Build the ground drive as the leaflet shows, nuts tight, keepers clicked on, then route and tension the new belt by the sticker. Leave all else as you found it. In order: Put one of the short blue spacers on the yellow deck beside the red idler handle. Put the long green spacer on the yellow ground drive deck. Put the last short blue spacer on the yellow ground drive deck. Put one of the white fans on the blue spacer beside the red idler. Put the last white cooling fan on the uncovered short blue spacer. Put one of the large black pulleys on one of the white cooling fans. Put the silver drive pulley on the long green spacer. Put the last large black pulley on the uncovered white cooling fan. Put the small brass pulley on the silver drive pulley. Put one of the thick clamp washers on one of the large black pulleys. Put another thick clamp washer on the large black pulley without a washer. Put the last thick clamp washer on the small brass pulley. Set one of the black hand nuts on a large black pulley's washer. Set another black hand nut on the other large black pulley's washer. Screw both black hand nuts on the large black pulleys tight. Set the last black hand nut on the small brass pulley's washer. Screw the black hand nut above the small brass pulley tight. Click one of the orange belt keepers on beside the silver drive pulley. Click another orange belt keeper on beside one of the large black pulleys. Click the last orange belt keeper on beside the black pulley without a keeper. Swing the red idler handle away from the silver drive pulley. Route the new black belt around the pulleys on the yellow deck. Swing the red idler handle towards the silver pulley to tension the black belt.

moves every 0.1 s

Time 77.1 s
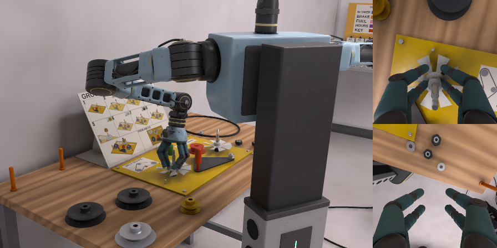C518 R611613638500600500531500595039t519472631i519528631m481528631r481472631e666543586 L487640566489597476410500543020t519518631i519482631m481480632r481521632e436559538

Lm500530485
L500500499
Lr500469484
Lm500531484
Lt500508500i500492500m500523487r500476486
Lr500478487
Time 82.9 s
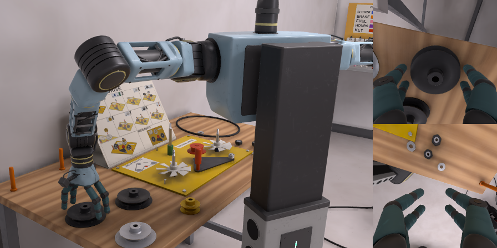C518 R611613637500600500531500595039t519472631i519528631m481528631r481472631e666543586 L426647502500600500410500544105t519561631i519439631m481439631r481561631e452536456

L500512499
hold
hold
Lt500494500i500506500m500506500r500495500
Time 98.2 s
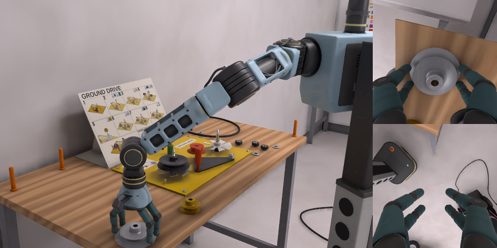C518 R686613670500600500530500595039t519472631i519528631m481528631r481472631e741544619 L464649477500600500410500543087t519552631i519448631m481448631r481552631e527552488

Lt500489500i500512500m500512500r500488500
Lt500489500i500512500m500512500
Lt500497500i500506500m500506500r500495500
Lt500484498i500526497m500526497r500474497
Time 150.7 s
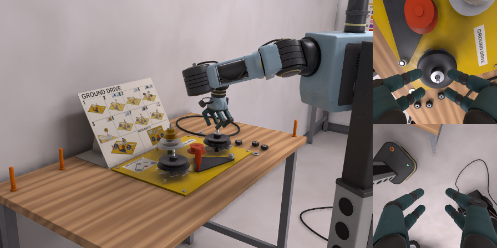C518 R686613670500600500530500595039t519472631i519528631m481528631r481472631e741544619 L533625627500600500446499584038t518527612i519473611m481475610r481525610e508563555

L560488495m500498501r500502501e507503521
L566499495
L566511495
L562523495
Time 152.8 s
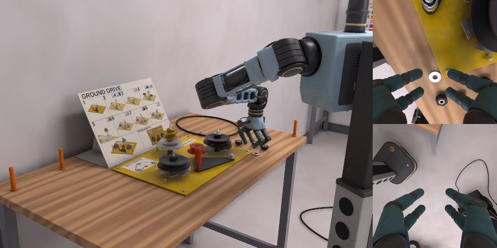C518 R686613670500600500530500595039t519472631i519528631m481528631r481472631e741544619 L570645624500600500447500585038t518527612i519473611m481473611r481526611e520576568

L500521499500499500500
L500526499
L500526499
L499521498
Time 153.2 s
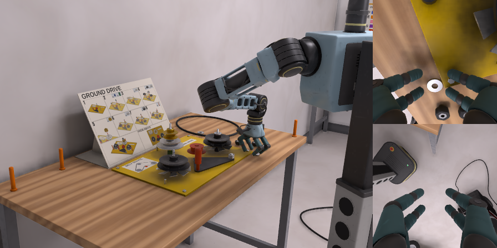C518 R686613670500600500530500595039t519472631i519528631m481528631r481472631e741544619 L570653625500600499446501584038t518527612i519473611m481473611r481526611e522579568

L499513498
Lt501496499i500503498m500504498r500497499
Lt501489499i500510498m500510498r500490499
L501508497r500489499
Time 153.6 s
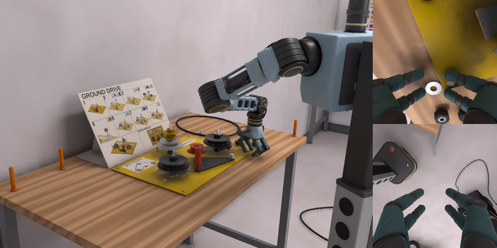C518 R686613670500600500530500595039t519472631i519528631m481528631r481472631e741544619 L570654625499600501446499584025t519519608i519478610m481478610r481521608e522580568

Lt500496501i500509499m500506499r500496501
Lt500497501i500506499m500506499r500496501
Lt500498500i500506496m500506497r500497499
Lt500491495i500515488m500516488r500486491
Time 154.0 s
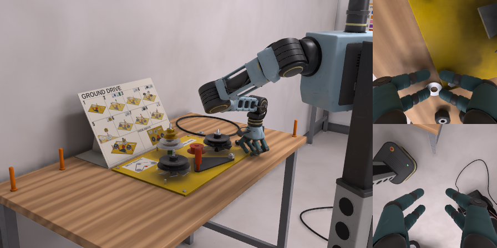C518 R686613670500600500530500595039t519472631i519528631m481528631r481472631e741544619 L570655625499600500446499584011t519514606i519486608m481486608r481514607e522580568

Lt499486490i500522479m500522479r500479481
Li500518484m500518484r500482484
Lt500507505i500490509m500491508r500508508
hold
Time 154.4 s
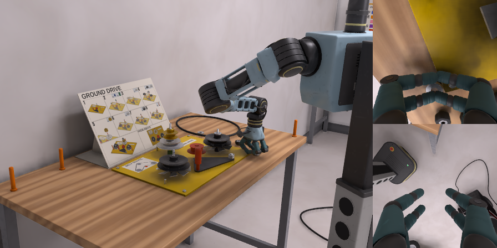C518 R686613670500600500530500595039t519472631i519528631m481528631r481472631e741544619 L570655624500600500446500584000t519508605i519495602m481493604r481507604e522580568

Lr500508507
Lt500507506
Lt500508506
L499500500500500500500t500508507r500503502
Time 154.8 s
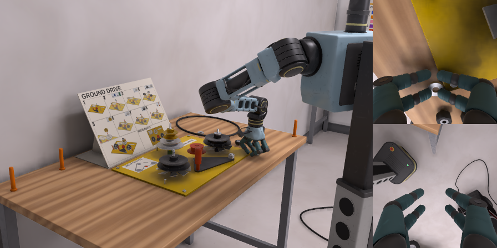C518 R687613670500600500530500595039t519472631i519528631m481528631r481472631e741544619 L570655624500600500446500584008t519511605i519486609m481487608r481513608e522580568

Lt500509507m500498502
Lt499509507m500499501
Lt498509507
Lr500500499
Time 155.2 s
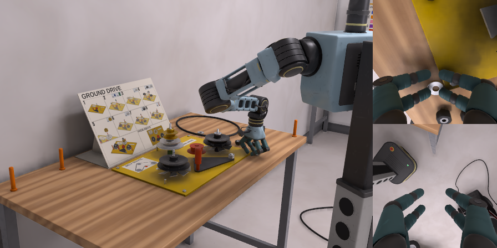C518 R686613670500600500530500595039t519472631i519528631m481528631r481472631e741544619 L570655624499600500446500584011t519513608i519486609m481486609r481515610e522580568

L498501499t499508507
L498494500r500499500
L497483499
L494466497t500506504
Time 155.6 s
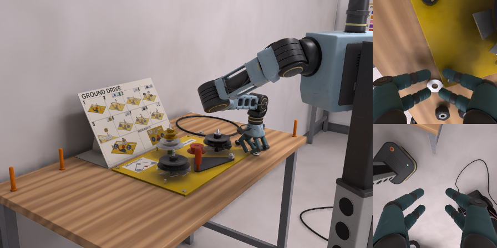C518 R686613670500600500530500595039t519472631i519528631m481528631r481472631e741544619 L570653624499600500446500584017t519519614i519486609m481486609r481514609e522579568

L490451492t500498498
L480446484t500494496
L469449477t500494495
L458460470t500496497
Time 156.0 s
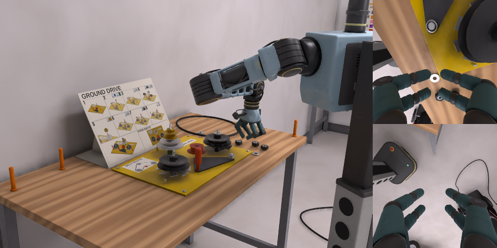C518 R686613670500600500530500595039t519472631i519528631m481528631r481472631e741544619 L564636621500600501446499584013t519516611i519486609m481486609r481514609e514572563

L451472465
L446483462
L444489461
L444493460
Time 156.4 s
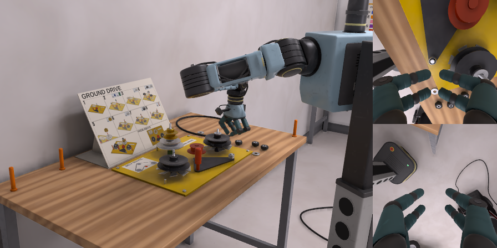C518 R686613670500600500530500595039t519472631i519528631m481528631r481472631e741544619 L544628608500600501446500584012t518514609i519486609m481486609r481514609e506562544

L444494460
L445494460
L445494460500500500500
L445494460
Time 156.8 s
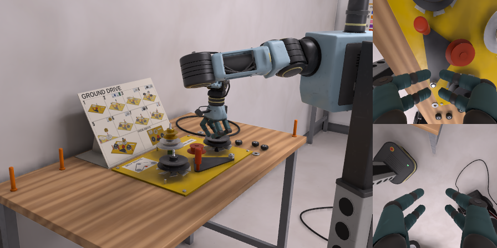C518 R686613670500600500530500595039t519472631i519528631m481528631r481472631e741544619 L525626594500600500446500584012t518514609i519486609m481486609r481514609e505550525

L444494460
L444494461
L444494461
L445494461
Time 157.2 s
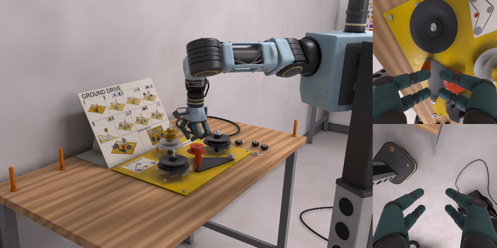C518 R686613670500600500530500595039t519472631i519528631m481528631r481472631e741544619 L505624582501600500446500584012t518514609i519486609m481486609r481514609e509540512

L445494461500500500500e512485479
L447496462
L453500466
L468509476
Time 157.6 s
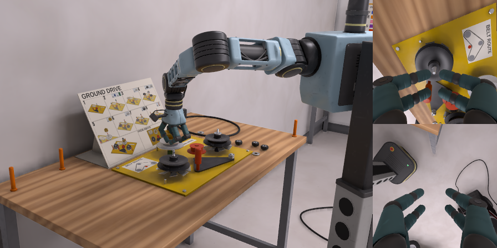C518 R686613670500600500530500595039t519472631i519528631m481528631r481472631e741544619 L487624570501600501446500584012t518514609i519486609m481486609r481514609e513535506

L483514486
L494511495
hold
hold
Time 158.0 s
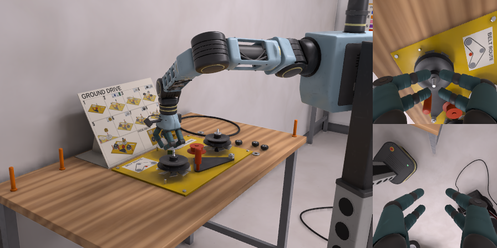C518 R686613670500600500530500595039t519472631i519528631m481528631r481472631e741544619 L484627568501600500446500584012t518514609i519486609m481486609r481514609e512535506

L501500498
hold
hold
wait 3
L502500500
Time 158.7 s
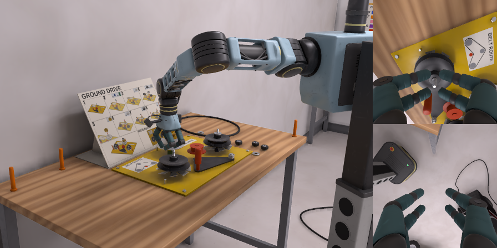C518 R686613670500600500530500595039t519472631i519528631m481528631r481472631e741544619 L484627568501600500446500584012t518514609i519486609m481486609r481514609e512535506

hold
hold
hold
L502492500t500508500i500492500m500492500r500508500
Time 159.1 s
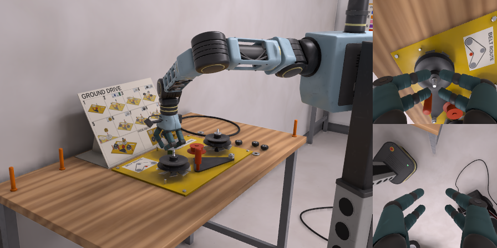C518 R686613670500600500530500595039t519472631i519528631m481528631r481472631e741544619 L485627568501600500446500584012t518514609i519486609m481486609r481514609e512535506

L505485503t500513502i500487502m500487502r500513502
L518483511
L531488521
L544495529
